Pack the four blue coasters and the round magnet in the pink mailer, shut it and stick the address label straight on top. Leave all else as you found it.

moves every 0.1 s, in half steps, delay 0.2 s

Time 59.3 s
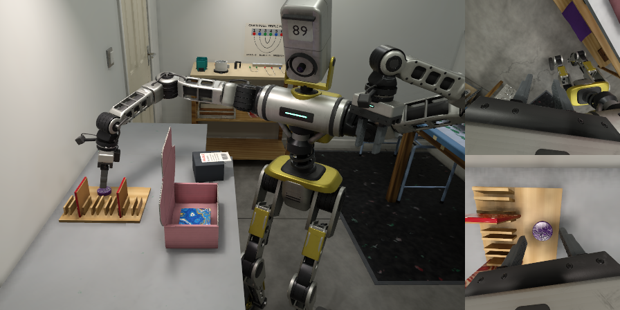C527 R398662513481598495473500596066e447590574 L591591448500600500445500583040e659561455

R500522500
hold
hold
R500500500500500500460
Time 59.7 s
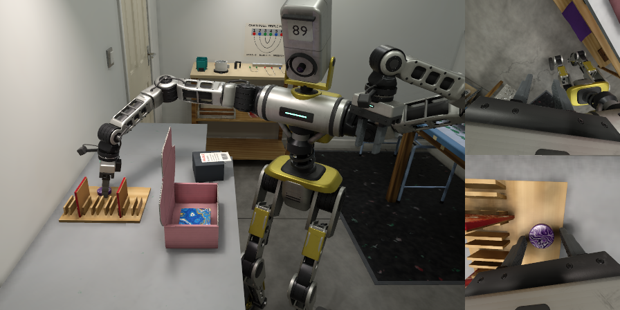C527 R398670513481598495472500596066e447593572 L591591448500600500445500583040e659561455

R500500500500500500460
R500500500500500500460
R500500500500500500490
R500500500500500500490
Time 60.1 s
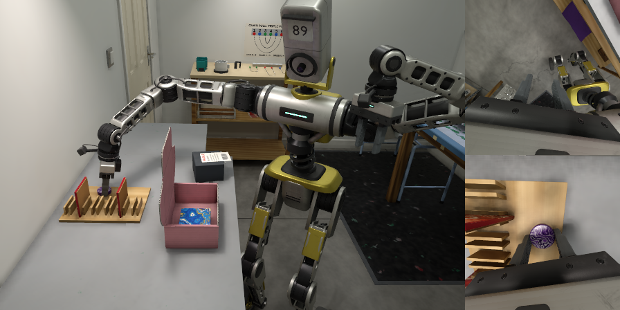C527 R398670513481598495472500596045e447593572 L592591448500600500445500583040e659561455

R500500500500500500490
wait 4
R500476500
R500450500
R500424500
R502406499
R503396500
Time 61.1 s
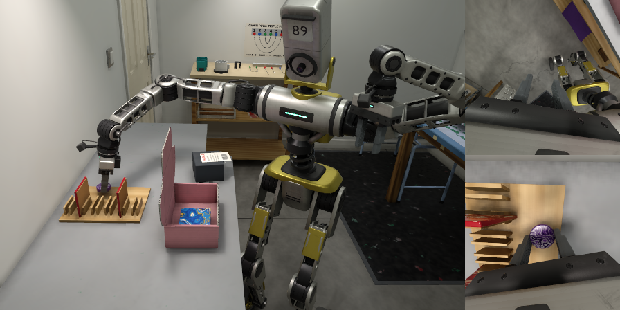C527 R397665513481598495472500596045e447591573 L591591448500600500445500583040e659561455

R511398501502502499500
R547412504502504499500e509480528
R582428507500506500500e511488540
R603440511500508500500
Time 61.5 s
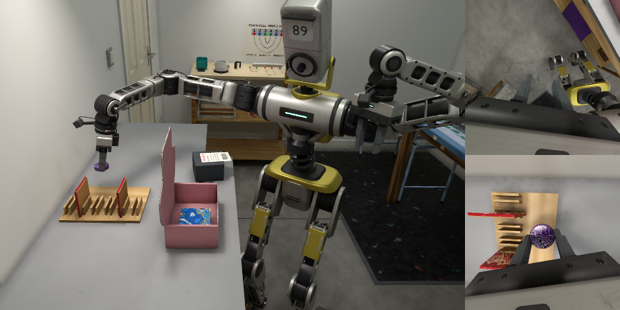C527 R399643513482598495472500596045e448587577 L591591448500600500445500583040e659561455

R611448512502508499500
R615450511500508497500
R618450511500508497500
R618450511500508497500
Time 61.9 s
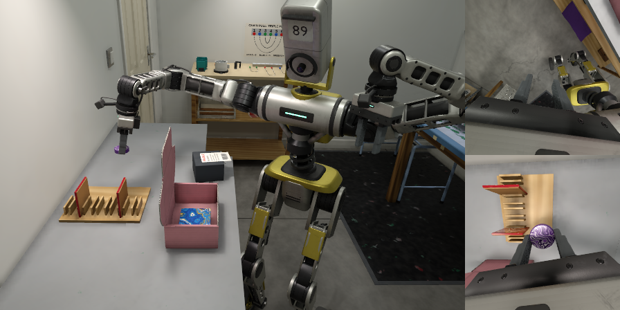C527 R419629515480598496477500597045e450586586 L592591448500600500445500583040e659561455

R618450511502508499500
R617450510502508499500
R617450510500508497500e501462482
R616454503500508497500e501448472
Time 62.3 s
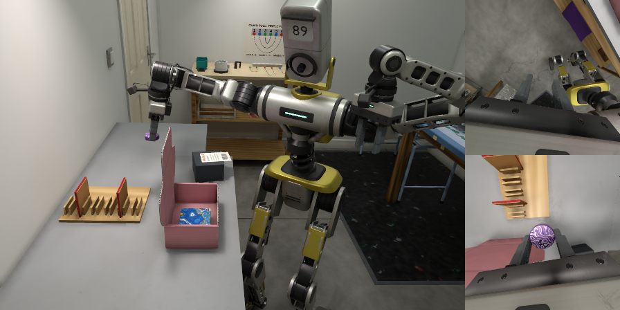C527 R445617518480598496483500599045e451586588 L591591448500600500445500583040e659561455

R611464489500508497500e501440456
R589496455500508497500e501436430
R564530419500508497500e501442408
R544552397500506497500e503456391
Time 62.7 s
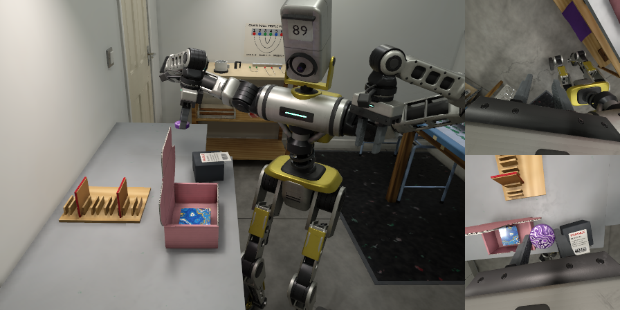C527 R470607519480598497489500599045e452575582 L592591448500600500445500583040e659561455

R532560388500506497500e507472385
R528566389499506498500e511486385
R523572393499506498500e515500389
R516586406e513516403
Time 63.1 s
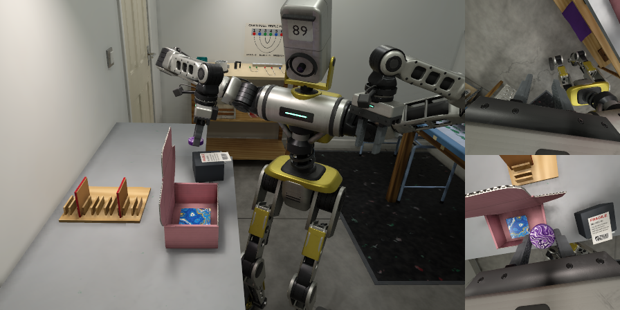C527 R480616499480598500494499600045e453565560 L591591448500600500445500583040e659561455

R508598423497502500500
R500604442
R494602457
R494584469
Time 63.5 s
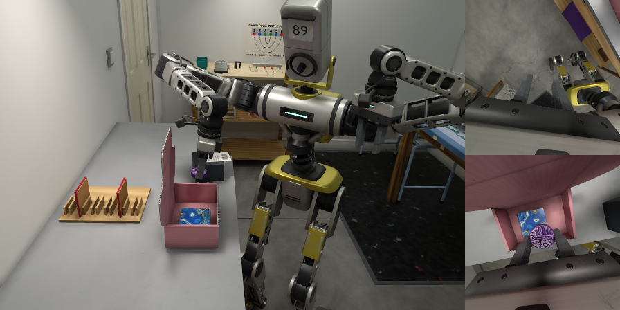C527 R483634479480598501498499600045e456568538 L592591448500600500445500583040e659560455

R497558480499500498500
R500530490
R500512497
hold
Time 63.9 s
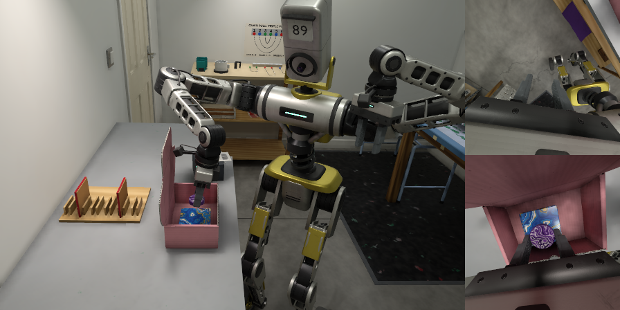C527 R482651472480598500498500600045e456576530 L591591448500600500445500583040e659560455

hold
R500514500
R500528500
R500536500e503510490
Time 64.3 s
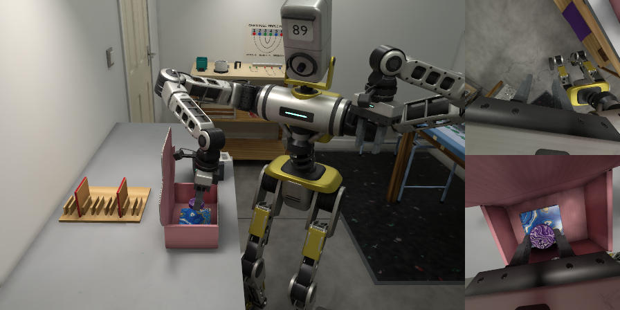C527 R482652471481598500498500600045e456577530 L592591448500600500445500583040e659560455

R500536500
R500534500
R500530500500500500517
R500518500
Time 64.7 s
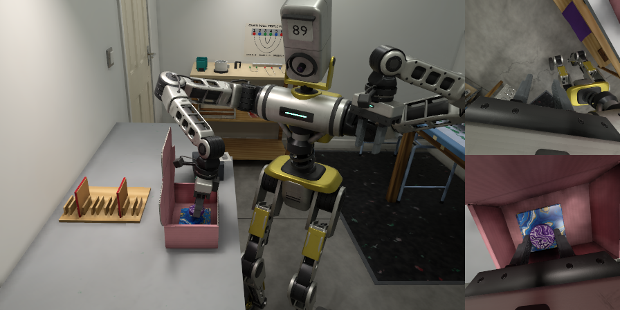C527 R482659471481598500498500600045e456579528 L592591448500600500445500583040e659561455

hold
hold
hold
hold
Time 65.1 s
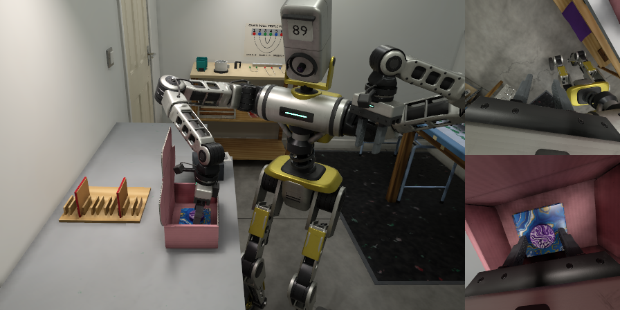C527 R482664471481598500498500600062e456582527 L592591448500600500445500583040e659561455

R503474500
R504446502
R508416507500500497500
R508396514501500494495
R511382527500500490500
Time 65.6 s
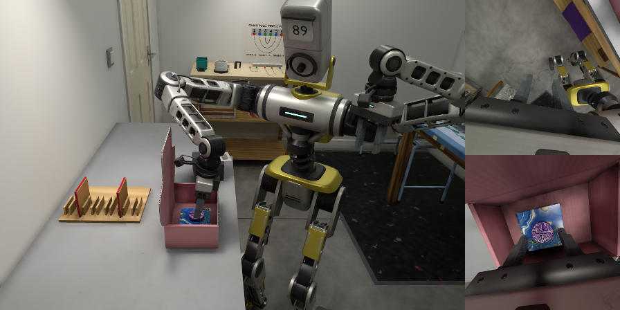C527 R483656472481598500498500600062e456579528 L592591448500600500445500583040e659561455

R514376540500500487496e496450559
R514374547502498486500e498452562
R514376547503496485496
R511386550502486486500
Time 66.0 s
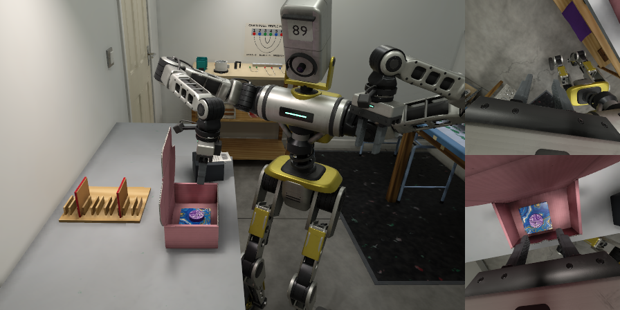C527 R485629478489599499498501600054e455569539 L591591448500600500445500583040e659561455

R505402552503474488500
R498424552504458492500
R494446551502446496496e495500542
R491464547500440497500e492508539
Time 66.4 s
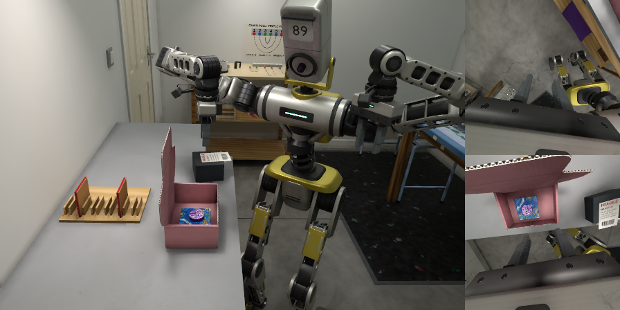C527 R487606490498600500483500598050e454563551 L592591448500600500445500583040e659561455

R489474544502438499500e493510533
R489480544503438500500
R489480541501438502497
R489480541500438500500
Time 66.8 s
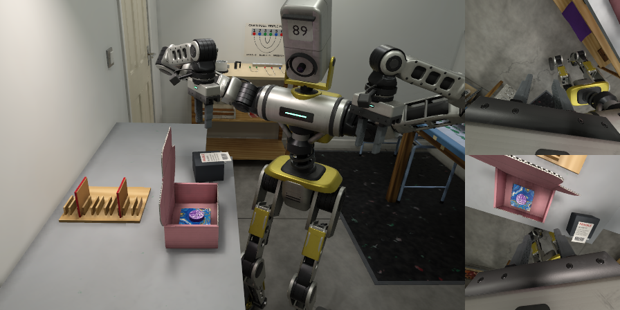C527 R485598500500600500441500580046e453564560 L591591448500600500445500583040e659561455

R489480544502438499500
R489480544503438500500e496512531
R489482541501440502497e499508528
R492484532500450500500e502502529
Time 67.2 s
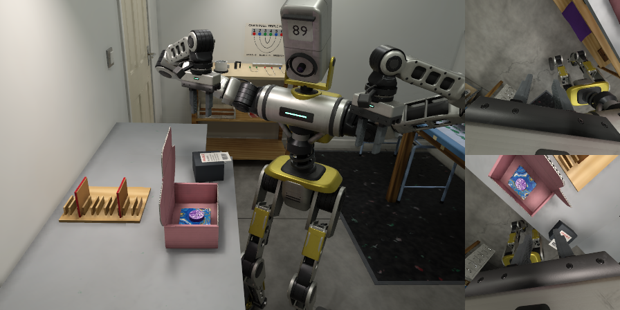C527 R483593510500600500410500544043e451568566 L591591448500600500445500583040e659561455

R493488523500464500500e506496523
R497494512502482499500e504496515
hold
hold
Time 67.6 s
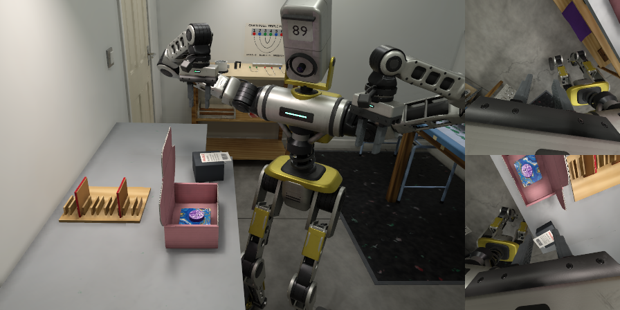C527 R481590516500600500401500512040e452569573 L592591448500600500445500583040e659561455

R500500500
hold
B503500506
B508500517
B514500530
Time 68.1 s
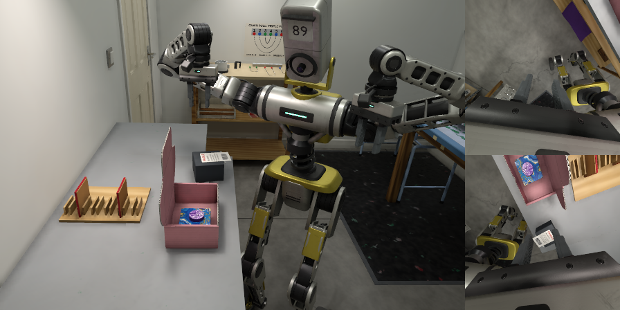C527 R481590516500600500401500512040e452569573 L592591448500600500445500583040e659561455

R499500496 B519501541
L502500499 B524501550
B527501559
R500502497500498500500 B530502566
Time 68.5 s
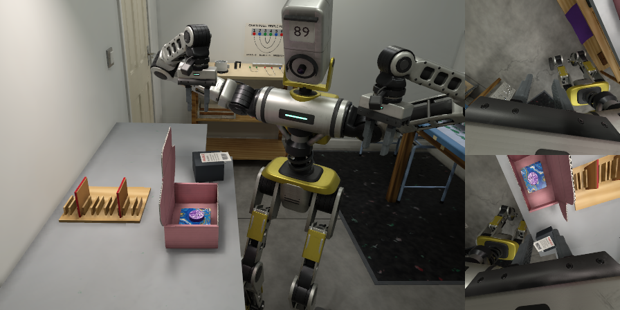C527 R481590504500600500400500504040e447569558 L597591445500600500438500579040e663561458

B532503571
B534502574
B535502576
B534502575
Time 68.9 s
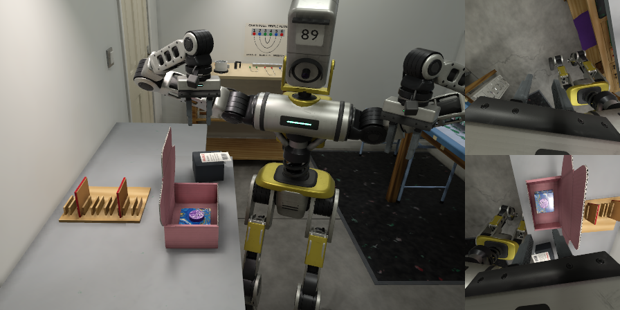C527 R485590474500600500401501483040e441569521 L610591440500600500424500565040e673561465

B533503572
B531502568
L501500502 B528502561
B524501553
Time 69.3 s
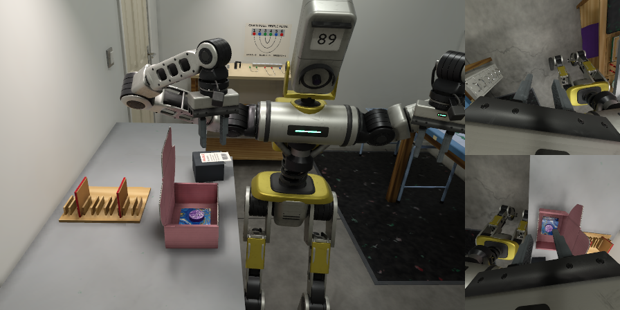C527 R497590442500600500408501461040e443569477 L627591437500600500411500546040e682561476

B519501543
L500500500 B514500532
B509500520
R497500502 B505500508
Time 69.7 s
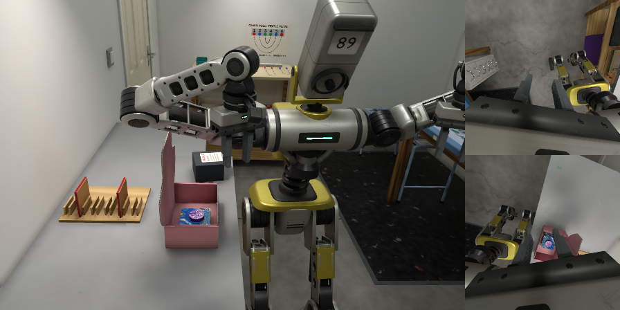C527 R510590420500600501416500446040e451569446 L639591437500600500405500530040e687561485

R497500502498502501500 L497500500 B507500494
B518500478
R499500498 B532499462
B545498449
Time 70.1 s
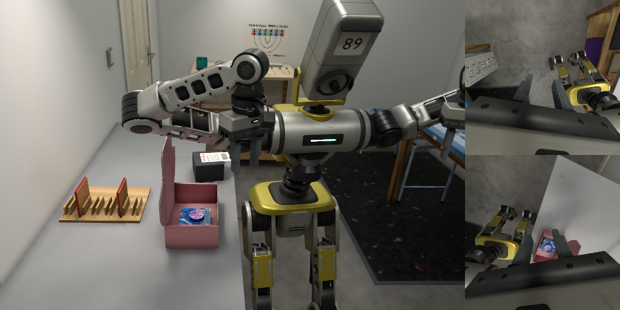C527 R513590416500600500417500444040e453569440 L641591436500600500404500527040e688561485

L498500494 B554497440
B559497434
B559496432
B556496435
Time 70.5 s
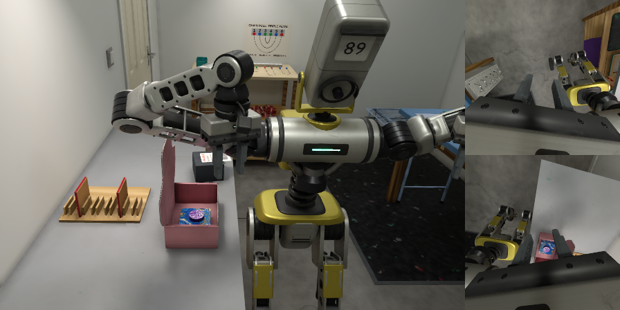C527 R503590407499600500410499457040e448569439 L633591408500600500409500541040e686561450

L498500501 B550497443
B540498453
L502500503 B528499467
B514500483
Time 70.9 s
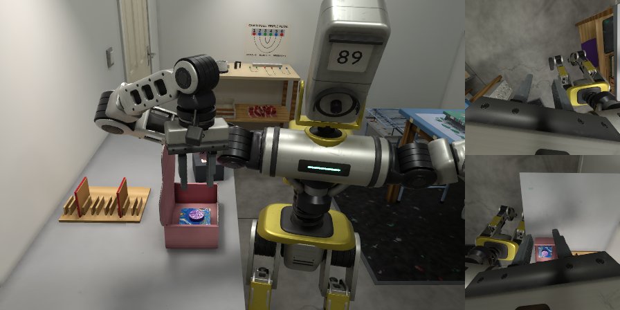C527 R487590396500600500403500476040e440569438 L615591371500600500419500558040e675560402

B502500494
R502498503 L504498505 B496500493
B494500485
B493500476
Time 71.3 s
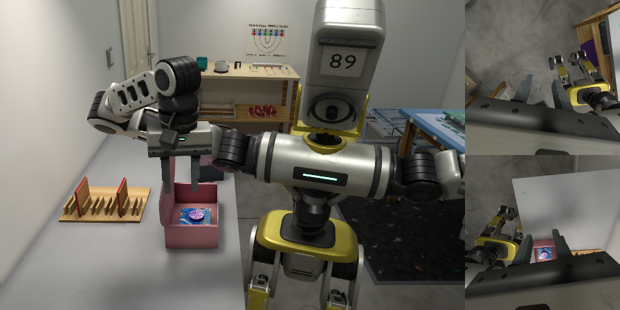C527 R482590393500600500402500482040e437569439 L607591360500600500423500564040e670561387

B491500468
B489501461
L498500501 B487501454
B485501447
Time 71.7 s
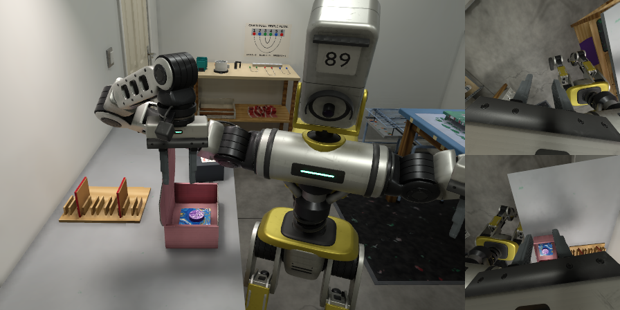C527 R479590402500600500401500489040e438569451 L602591361500600500427500569040e667561383

R498500501 B483501441
B482501436
B480501432
B479501428
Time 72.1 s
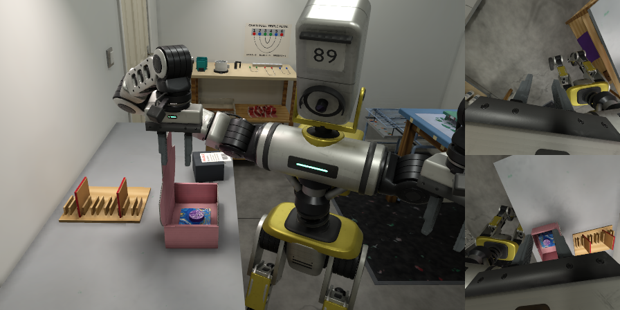C527 R475590422500600500400500505040e442569477 L590591362500600500439500579040e657561374

R501500502 L500500500 B478502424
B477502421
B476502420
B476502419
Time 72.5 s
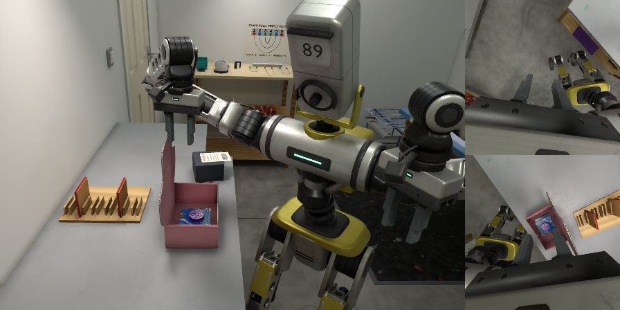C527 R475590451500600500404500527040e455569512 L574591367500600500458500591040e642560363

B476502418
R500500500 B477501419
L500500500 B477501421
B477502422
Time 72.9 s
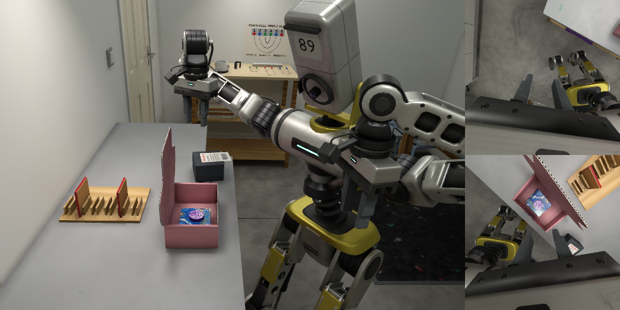C527 R483590483500600500413500550040e478569546 L558591376500600500482500598040e623560356

B478502425
B479502429
R499500498 B481501433
B482501438
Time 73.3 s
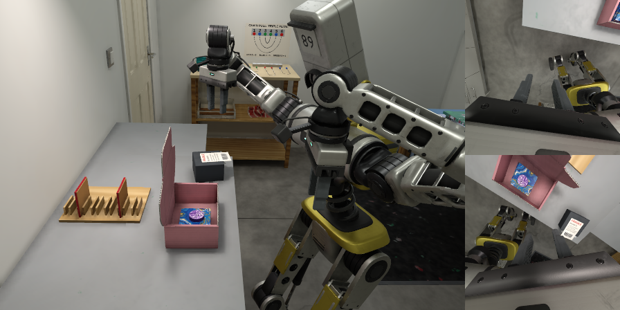C527 R498590510500600500428500569040e508569573 L545591389500600500506500600040e603560354

B484501444
B485501450
B487500456
R499500498 L502500499 B489500463
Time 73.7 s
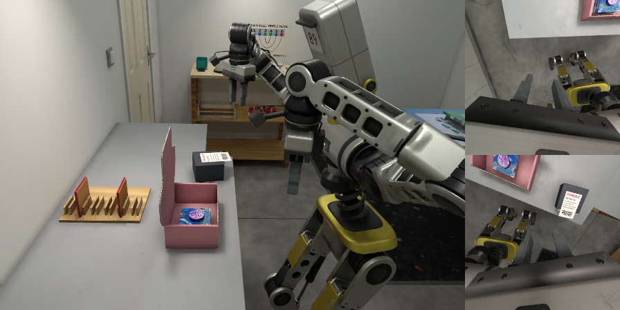C527 R513590529500600500442500582040e536569589 L536591402500600500525500597040e587560356

B492500471
B494500479
B496500487
R499500498 B498500494
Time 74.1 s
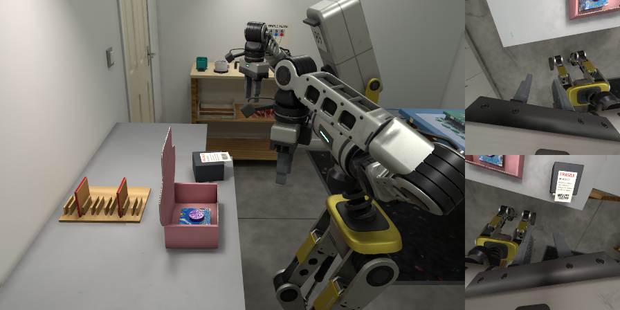C527 R525590539500600500452500588040e554569596 L533591410500600500536500593040e578561358

hold
hold
hold
L502500499
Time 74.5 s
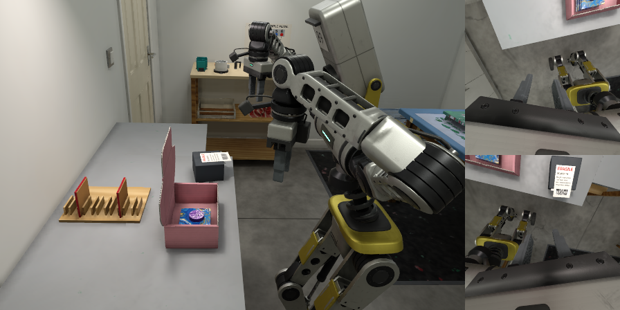C527 R527590541500600500454500589040e558569597 L532591411500600500538500592040e576561359

hold
hold
hold
R486504495499514498500 L485504504502486499500
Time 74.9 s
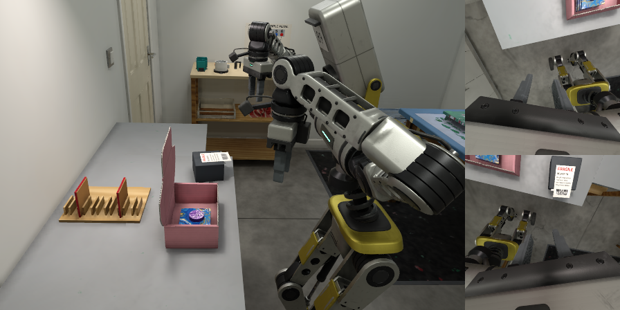C527 R527590541500600500454500589040e558569597 L532591411500600500538500592040e576561359

R469508489498530497500 L466508509502470496500
R449512484497548492500 L447512514503454495500
R437514481494560492497 L435514518505440493497e465474527
R433516479495566494500 L429514520507434492500e462472532
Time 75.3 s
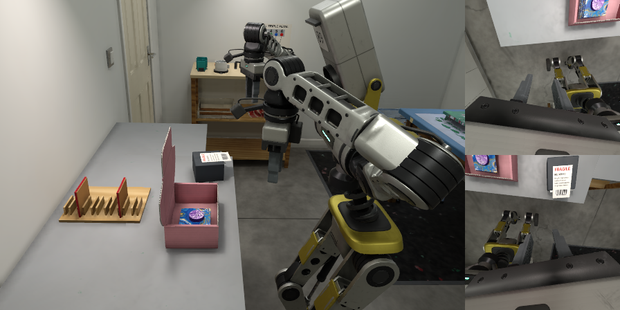C527 R523591539502600499469501595040e556568596 L528592412502600501524498597040e574560360

R431518477495566494500 L428514521505434493500e459476535
R430518476495566494500 L428516521505434493500e457482536
R430516476495566494500 L428516521507434492500e457484536
R430516476494566492500 L428514521505434493500e458488538
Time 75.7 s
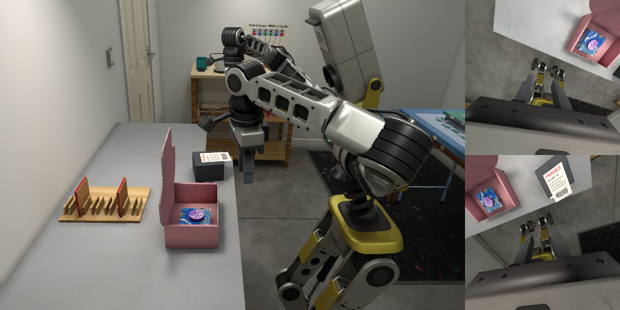C527 R508595534506600493519506598037e549566590 L512596417506600507474495596037e565554367

R429516477494566492496 L426514520505434493496e454496536
R430516479495566494500 L425514521505434493500e452506533
R429514477495566494500 L425514521505434493500e449516530
R429516477495568494500 L428516521505436493500
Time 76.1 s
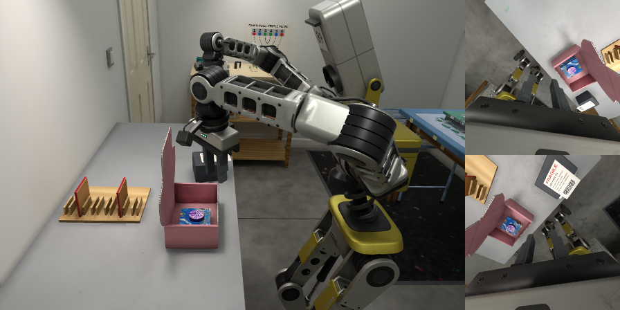C527 R492598529508599486564506576033e541564583 L496599421507599514430494571033e555552375

R429516477495568494500 L426516522505436493500
R429518477494566492500e469496458 L426516522506434495500
R429520474495562494497 L426520522506438495497e454522539
R434538461496548495500 L430538534505454496500e449532542
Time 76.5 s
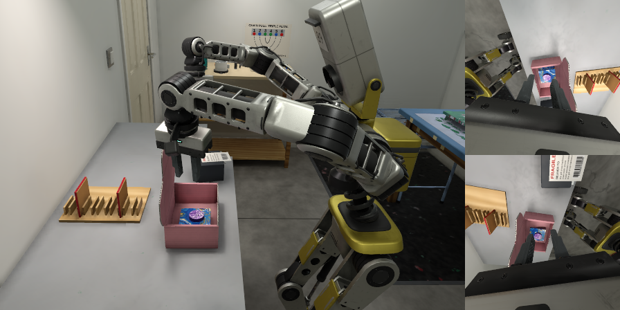C527 R476602524505598479594503534033e534564575 L479602426504598521404497529033e544554383

R440556450498530497500 L439556545503470498500
R457554455500514500500 L455554543502486499500
R476540466 L472540532
R491522482 L489520519
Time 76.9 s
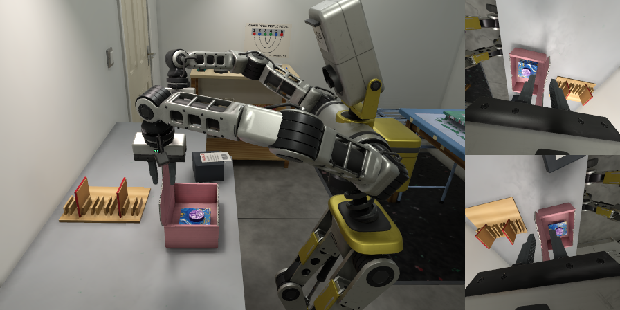C527 R463611515502597476600499503030e526566564 L465612434500597524400500498030e533560393

R498508494498498501500
hold
R500498500
hold
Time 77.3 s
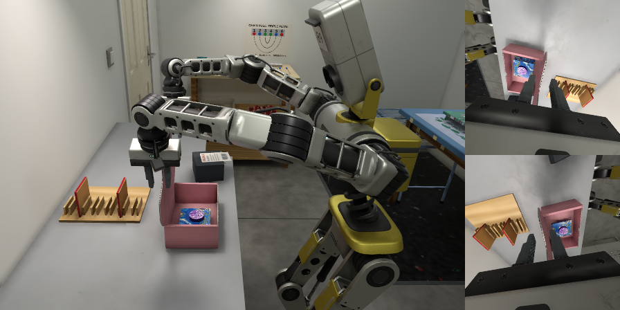C527 R460616512501597476600500503030e523569560 L463615437500597524400500497030e530563397

R500502500 L500502500
R500514497 L500514503
R501528494 L501530507
R501540492 L500542510
R500546490 L499544511
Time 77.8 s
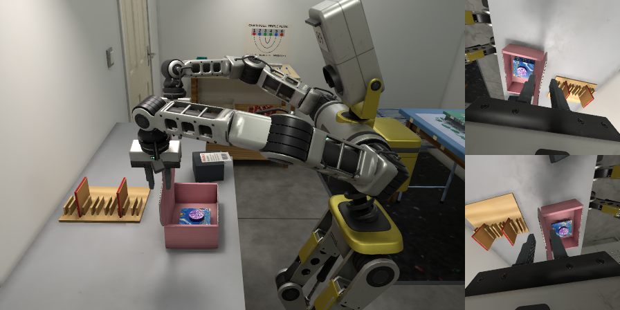C527 R460617511501597476600500503030e523569560 L463618438499597524400500498030e530564397

R500542490 L499540511
R501532492 L500532510
R501518494 L501518504
hold
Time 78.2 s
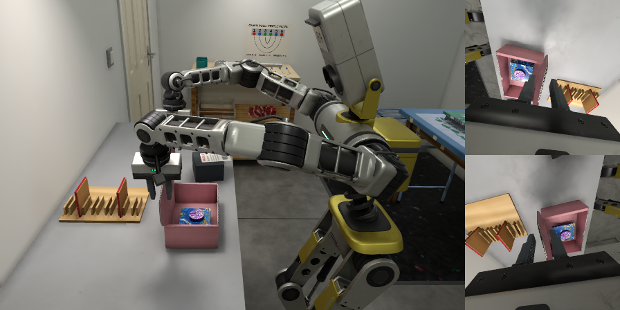C527 R460627509501597476600500503030e522573560 L462627440500597524400500498030e528567397

L500500500
R500498500500500500470 L500498500500500500470
hold
R500500500
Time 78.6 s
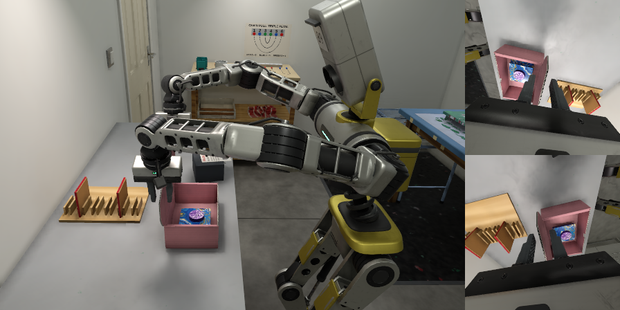C527 R461628509501597476600500503030e521574560 L462628440499597524400500498027e528568397

hold
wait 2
R504500499500514500500 L506500501500486500500
R510500500500528500500 L510500503500472500500
R512500499500538500500 L512500503500462500500
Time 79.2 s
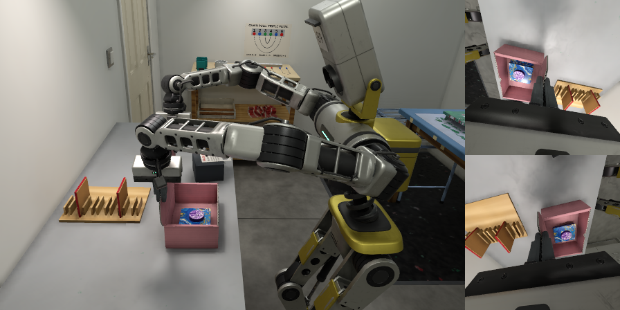C527 R460628509500597476600500503002e521574561 L462628440499597524400500497002e528568396

R513500497499544498500e514478515 L512500503500456500500e515486483
R512500496499546498500 L512500506499454498500
R512500496499546498500 L512500506499454498500e513486490
R511500494500548500500 L512500509499452498500e510490490
